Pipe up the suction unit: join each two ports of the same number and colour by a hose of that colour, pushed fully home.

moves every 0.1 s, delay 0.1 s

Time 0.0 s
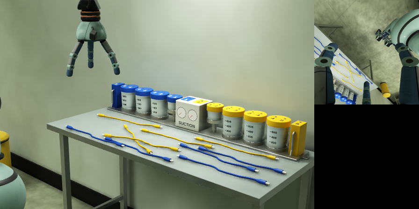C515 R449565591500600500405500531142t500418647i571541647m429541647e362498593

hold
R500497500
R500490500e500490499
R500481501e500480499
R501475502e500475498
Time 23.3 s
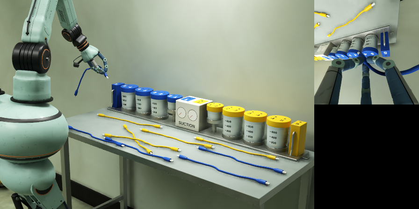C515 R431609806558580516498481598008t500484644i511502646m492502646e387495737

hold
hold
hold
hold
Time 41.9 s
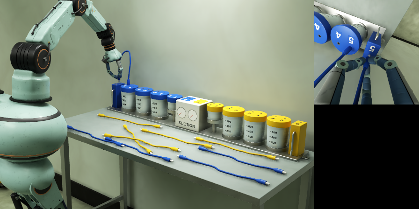C515 R449622838527596506442512581008t500489645i511506646m489507646e405525760

R503505503
R502505503t500529479m536477463
R501503502
hold
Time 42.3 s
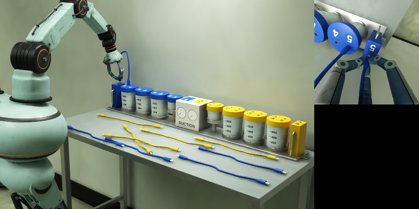C515 R450624839527596506442512581008t500489645i511506646m489507646e406527761

hold
R501502501
R502503502
hold
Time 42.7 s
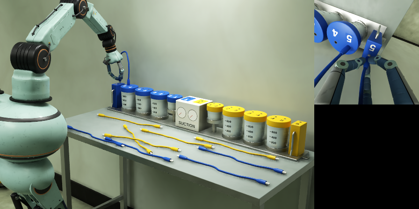C515 R450624839527596506442512581008t500489645i511506646m489507646e406528762

hold
R501504500
R500506499
R500506499i463481464
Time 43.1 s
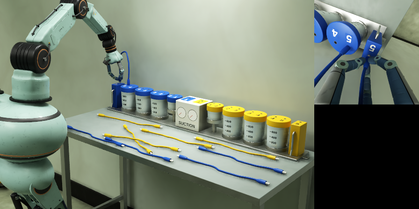C515 R450625839527596506442512581008t500489645i511506646m489507646e406528761

R500506499
Rt500530478i463480463m537476461
R500505499499500500500
Rt500531477i462479462m538476459
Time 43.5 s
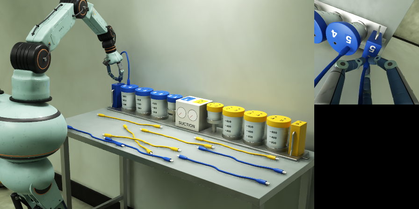C515 R449625838527596506442512581008t500489645i511507645m489506646e406527761

hold
Rt500532476i463478462m539478461
R501508500
R501510500
R501510500
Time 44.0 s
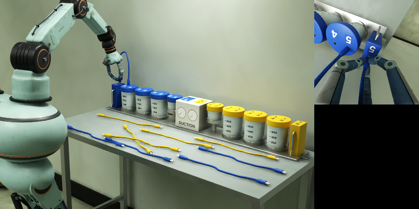C515 R449626839528596505442512581008t500489645i511506645m489507646e406528762

R502513499
R502515500
R502515500
R503515500t500532475i462478460m539477459
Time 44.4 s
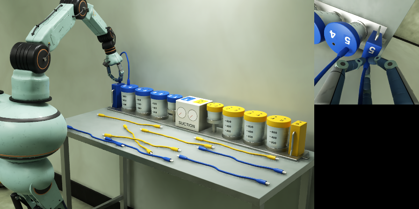C515 R450628839528596506442512581008t500489645i511506645m489506646e406529762

R503515500
R502516500
R502517499t500534473i461477458m541477456
Rt500535472i460477457
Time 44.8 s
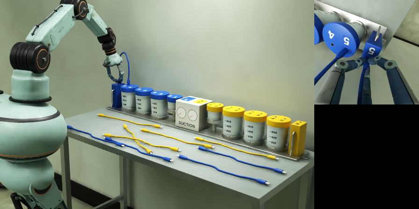C515 R449628839527596506442511581008t500489645i510506645m489506645e406529762

R502518500m541477455
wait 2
R503508500t500520488i476486482m526486481
R503500500t500501500i500500501m501500500
R502498500t500498500i502501500m499501500
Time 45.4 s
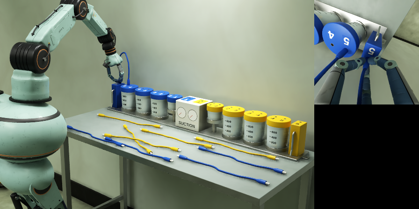C515 R450628838527596505442512581008t500489645i511506645m488506646e406529762

Rt500496500i503501500m497501500
R501495500500503500500t500489500i508504500m491505500
R499490500500506500500t500479501i518510500m482510500
R497485500500509500500t500483501i517510500m485509500
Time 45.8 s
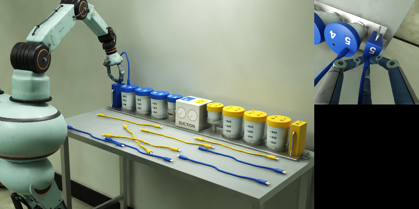C515 R450626838527596504445512583023t500481646i517510646m483509646e406528762

R495480500500511500500i510506500m491506500
R495470500500514499500
R495461500500515499500i499500501
R496453500500511500500
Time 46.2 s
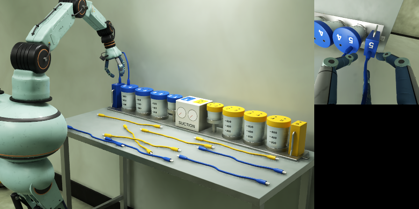C515 R448615838528596500461512591051t500467646i530517646m471517646e403525761

R498449500499507500500
R499447500
R497449498
R488457487
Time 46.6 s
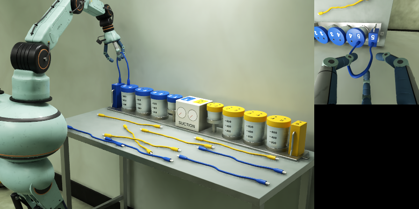C515 R447592838528596497469512594051t500467646i529517647m471517646e401520758

R479470474
R477485463500499501500
R483498457
R501509455499498502500
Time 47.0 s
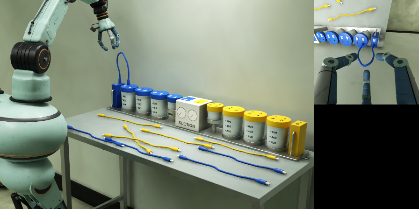C515 R439581826528596498468512594051t500467646i529517647m471517646e396503744

R520515456499497502500
R530518459499496503500
R531518462499496503500
R531518462498496502500
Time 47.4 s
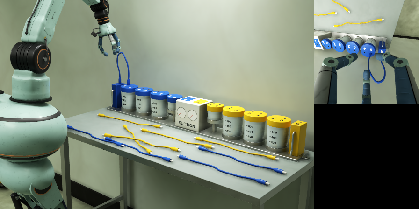C515 R447588807525597498463511592051t500467646i529517647m471517646e399496733

R532518461498496502500
R532518461499497502500
R532518461499497502500
R532517461499496502500
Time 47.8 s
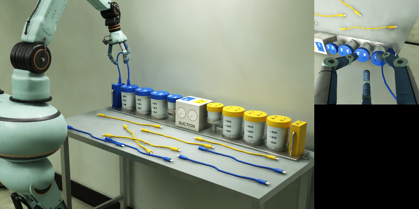C515 R461596790522598498458511590051t500467646i529517647m471517646e405494727

R531518462499496502500
R531518462499496502500
R531518462499496501500
R533518461499497501500
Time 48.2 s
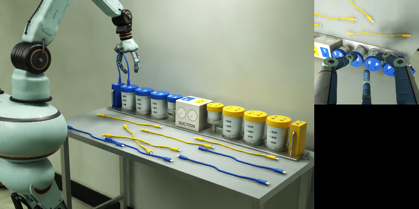C515 R474603773519598498452511587051t500467646i529517647m471517646e412495722

R532517462499497502500
R531518462499496502500
R532518461499496502500
R532518462499496502500
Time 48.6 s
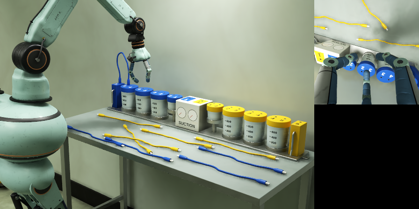C515 R488612756516599498446510584051t500467646i529517647m471517646e422498718

R532518462499496501500
R531518462499496501500
R532518461499497502500
R532518462499497502500
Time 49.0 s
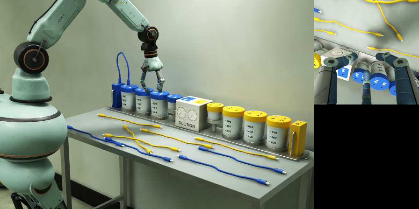C515 R502619739513599498441509580051t500467646i529517647m471517646e433504713

R532518461499496501500
R531517462499496501500
R532518462499496502500
R533519461499496502500
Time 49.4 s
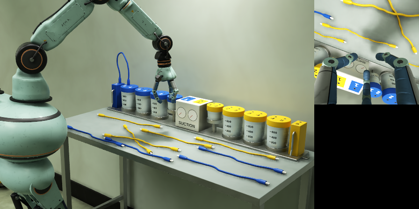C515 R516627722510599498436508577051t500467646i529517647m471517646e445513706

R532518462499497501500
R532518461499497501500
R531517462499496501500
R531518462499496502500
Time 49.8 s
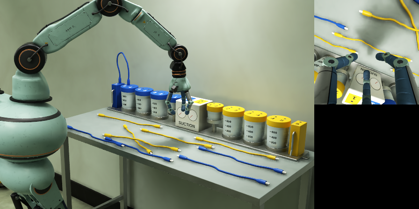C515 R530635705507600497432507573051t500467646i529517647m471517646e455526697

R529517465499497502500
R518511478500498500500
R507503492500499499500
R500499500
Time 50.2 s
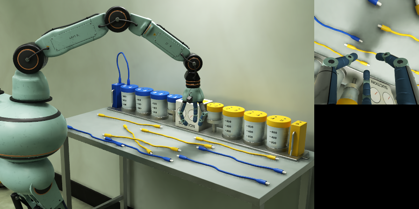C515 R540641692505600497429505570051t500467646i529517647m471517646e461536692

hold
hold
hold
R514511485500498501500
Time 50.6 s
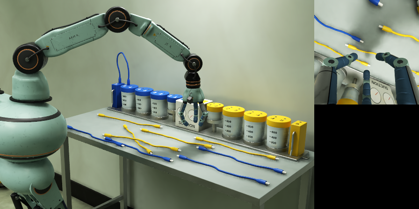C515 R540641693505600497429506570051t500467646i529517647m471517646e461535692

R526521471500497502500
R526521470500497502500
R519513478
R510505489500499500500
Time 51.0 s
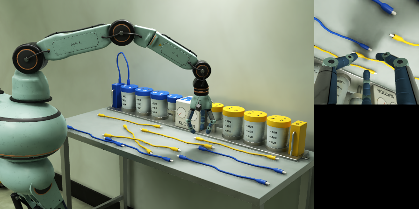C515 R549648682503600497426504567051t500467646i529517647m471517646e467553685

R503502496
hold
R500500500
hold
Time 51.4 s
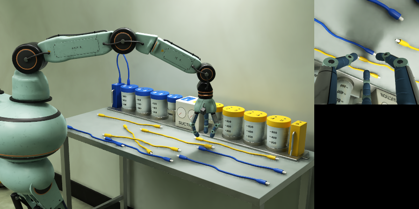C515 R550649680503600497426504567051t500467646i529517647m471517646e467555685

B500498500
B500494500
B500490500
B500487500
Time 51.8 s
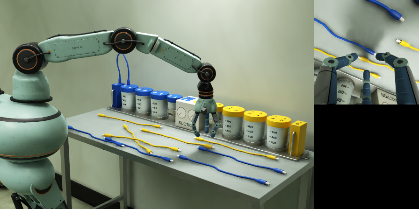C515 R551648679503600497426504567051t500467646i529517647m471517646e469555683

B500484501
B500480501
B500476501
B500473500
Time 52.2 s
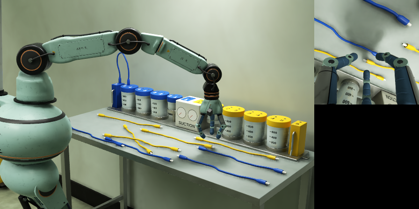C515 R558648674503600497425504567051t500467646i529517647m471517646e475555678

B500471500
B499469501
B499466501
B500465501
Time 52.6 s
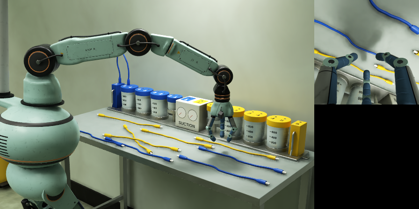C515 R568648665503600497425504566051t500467646i529517647m471517646e485555669

B500464501
B500463501
B500462501
B500462501
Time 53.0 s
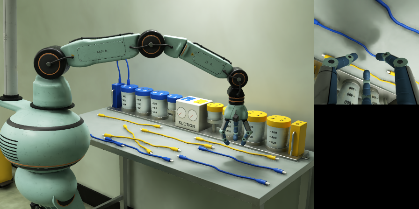C515 R580649655503600497425504566051t500467646i529517647m471517646e497555658

B500462501
B500462501
B500463501
B499465500
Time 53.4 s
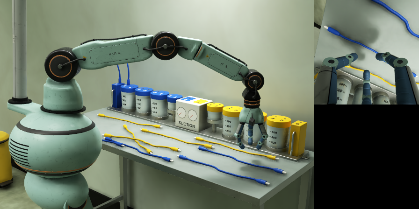C515 R593649644503600497425504566051t500467646i529517647m471517646e510555648

B499466500
B500469501
B500471501
B500474501
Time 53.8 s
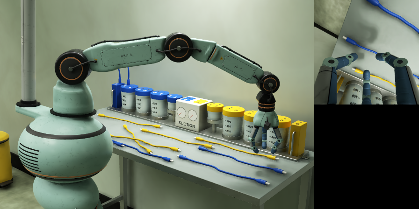C515 R603649635503600497425504566051t500467646i529517647m471517646e520555638

B500476501
B500479500
B500483500
B500486500
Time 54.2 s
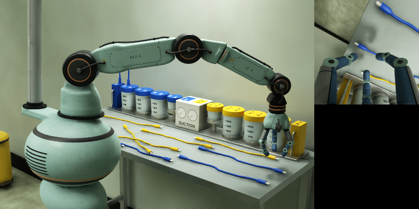C515 R610649629503600497425504566051t500467646i529517647m471517646e527555632

B500490500
B500494500
hold
hold
